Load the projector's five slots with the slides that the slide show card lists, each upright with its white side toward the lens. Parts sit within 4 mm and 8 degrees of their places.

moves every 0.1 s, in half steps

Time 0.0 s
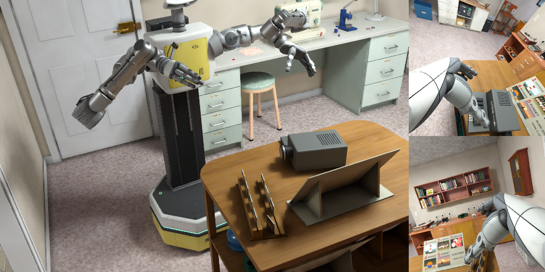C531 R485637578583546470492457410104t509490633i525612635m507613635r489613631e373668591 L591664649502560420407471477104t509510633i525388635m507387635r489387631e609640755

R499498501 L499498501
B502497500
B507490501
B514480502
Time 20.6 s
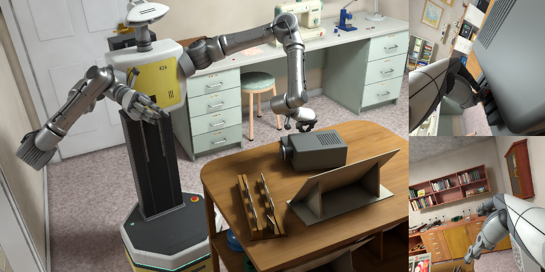C531 R457637518585546474495457410104t509490633i525612635m507613635r489613631e345667525 L593723620505589545401509494000t517461633i518443636m507452568r489454560e575619658

Lt499505500
Lt499507501
Lt499505501
hold
hold
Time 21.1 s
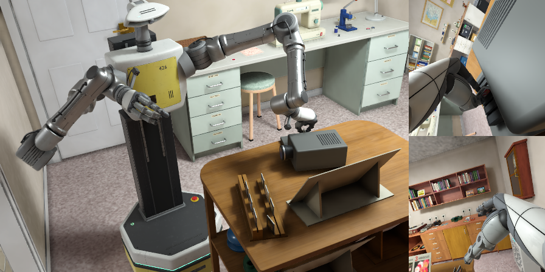C531 R457637518585546474495457410104t509490633i525612635m507613635r489613631e345667525 L593723620505589545401509494003t516467633i518443636m507452568r489454560e575619658

L499484501500502500500t500498501i499490499m500501512r500502510
L499466501500504500500t500499501i498487499
L496452501500514500500i499490499m500500509r500501508
L493442502501526499500i500497500r500500503
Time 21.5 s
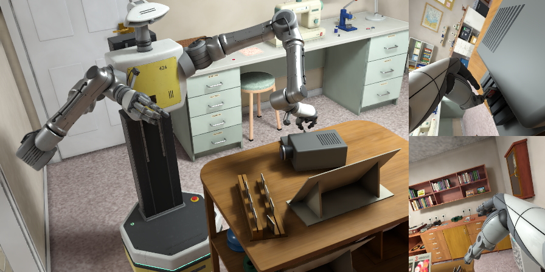C531 R457637517585546474495457410104t509490633i525612635m507613635r489613631e345667525 L593717620508589544400509500007t516466634i517432635m507453580r489456570e575616663

L493440499501534499500i500501501
L489446492501536499500
L483454480501536499500
L477464472501536499500e493480513
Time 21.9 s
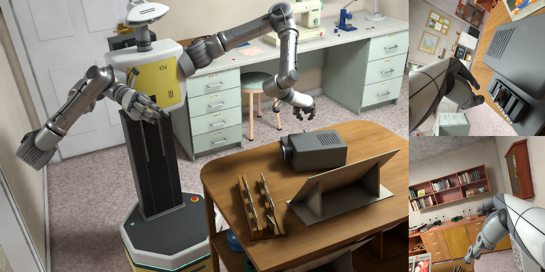C531 R457637518585546473495457410104t509490633i525612635m507613635r489613631e345668525 L591705617520589541404509526007t516466634i517433636m507453580r489457571e573611672

L470476462501536499500e494482494
L464484454500538500500e495488482
L462490447499538499500
L461496445499536499500
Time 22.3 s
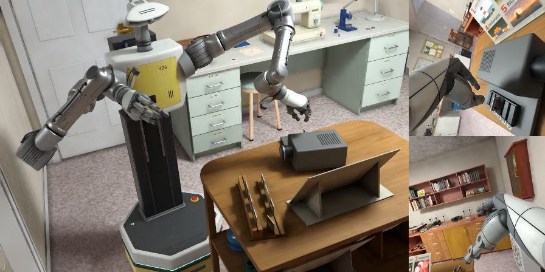C531 R457637517585546473495457410104t509490633i525612635m507613635r489613631e345667525 L585701607532588534416510553007t516466634i517433636m507453580r489457571e572608670

L458498445501536499500
L460498444501536499500
L460496444500538500500
L458496445500538500500
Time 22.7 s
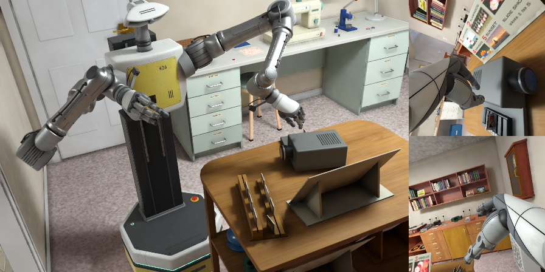C531 R457637517585546474495457410104t509490633i525612635m507613635r489613631e345667525 L576701594541588525434510574007t516466634i517433636m507453580r489457571e572607663

L460496447499538499500
L460498447500536500500e494490469
L461498445500536500500e492490468
L461498445500538500500e494494472
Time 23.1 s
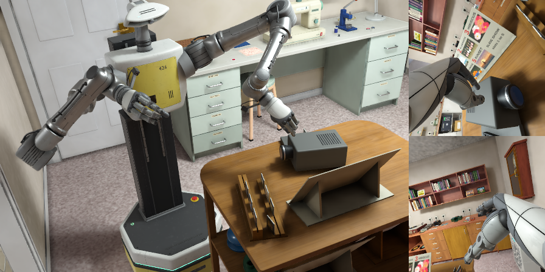C531 R457637518585546473495457410104t509490633i525612635m507613635r489613631e345668525 L568701581548587513457510590007t516466634i517433636m507453580r489457571e570605656

L461498445500538500500
L461498445500536500500
L462498447500536500500
L464498448499538499500
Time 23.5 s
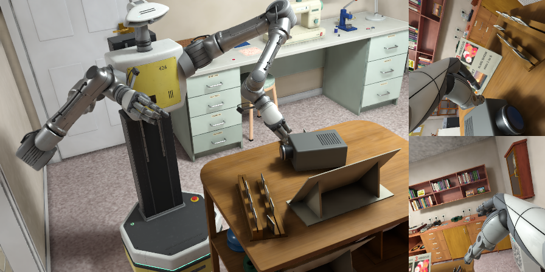C531 R457637517585546473495457410104t509490633i525612635m507613635r489613631e345667525 L559701568550587500484509598007t516466634i517433636m507453580r489457571e569604649

L465498450497538500500
L468498452497538500500
L470498454497536500500
L468498455499536501500e493496476
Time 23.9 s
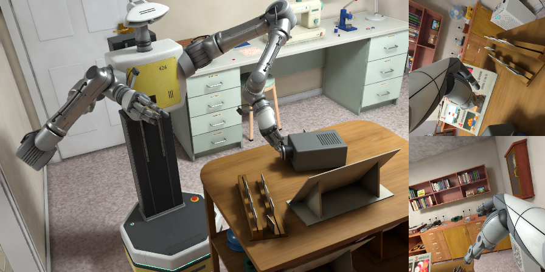C531 R457637517585546473495457410104t509490633i525612635m507613635r489613631e345667525 L552701556549586485513510599007t516466634i517433636m507453580r489457571e568604645

L468498452499538501500e490494473
L468498452497538500500e490496470
L470498454497538500500e487496468
L471498452497536500500e484492462
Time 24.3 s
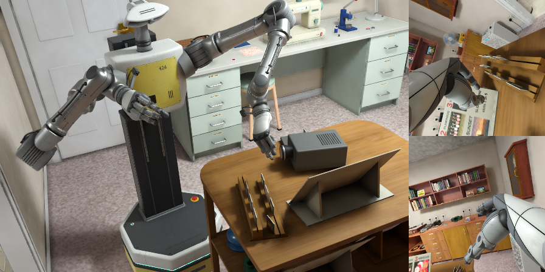C531 R457637517585546473495457410104t509490633i525612635m507613635r489613631e345667525 L545701544543586471541510591007t516466634i517433636m507453580r489457571e565602639

L471498452497536500500
L471498452497538500500
L470498454499538501500
L468498452499536501500
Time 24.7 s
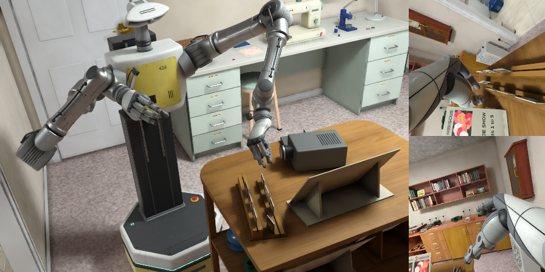C531 R457637517585546473495457410104t509490633i525612635m507613635r489613631e345667525 L538701533533585459565511576007t516466634i517433636m507453580r489457571e559599629

L468500450499536499500
L468500450499538499500
L470504451497538500500
L471510452497536500500
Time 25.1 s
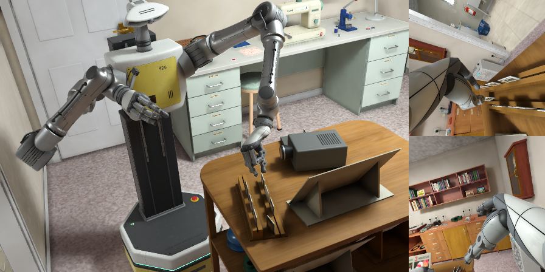C531 R457637517585546473495457410104t509490633i525612635m507613635r489613631e345667525 L530701521520585451583511554007t516466634i517433636m507453580r489457571e552598617

L474516458499536499500
L478518462499536499500
L481524468497536500500
L484530473497536500500e485556452
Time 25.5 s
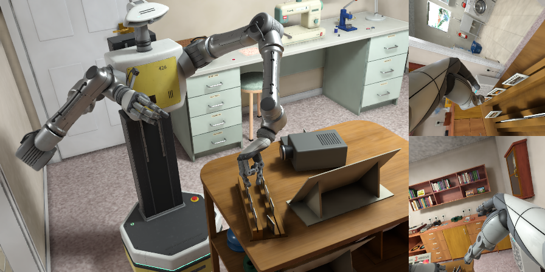C531 R457637517585546473495457410104t509490633i525612635m507613635r489613631e345667525 L524706512507584446595511529007t516466634i517433636m507453580r489457571e547606606

L488532478499534499500e478552451
L491528483499528499500e480548458
L496518493497516500500
hold
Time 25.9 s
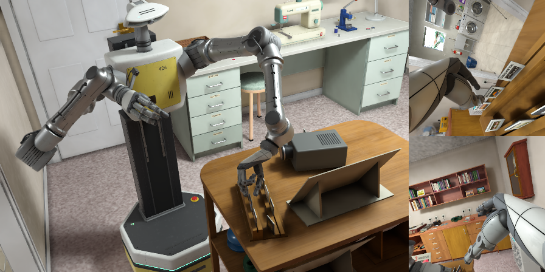C531 R457637517585546474495457410104t509490633i525612635m507613635r489613631e345667525 L522712507496584445599511508007t516466634i517433636m507453580r489457571e544615599

L500496503500500500500
L499496504
hold
L501500501
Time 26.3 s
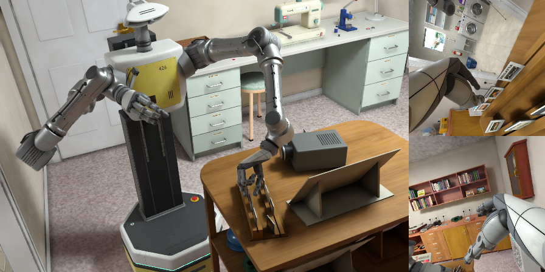C531 R457637517585546473495457410104t509490633i525612635m507613635r489613631e345667525 L522712508496584446599510508007t516466634i517433636m507453580r489457571e544615599

L501506501
L500514503
L500520503
L500520503
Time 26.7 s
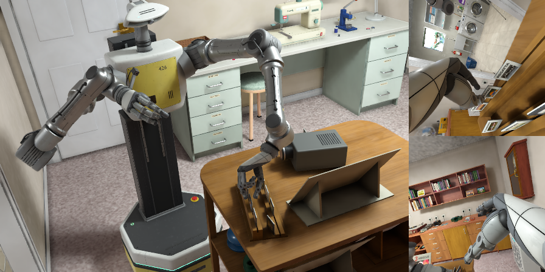C531 R457637517585546474495457410104t509490633i525612635m507613635r489613631e345667525 L522715507496584446599510508007t516466634i517433636m507453580r489457571e544617598

L500516503
L500510503
L500504503
hold
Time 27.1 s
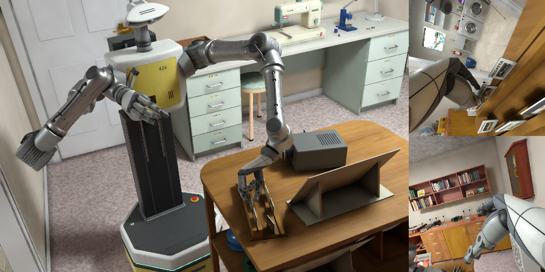C531 R457637517585546474495457410104t509490633i525612635m507613635r489613631e345667525 L522718507496584446599511508007t516466634i517433636m507453580r489457571e545619597

hold
hold
L500500503
L501500504
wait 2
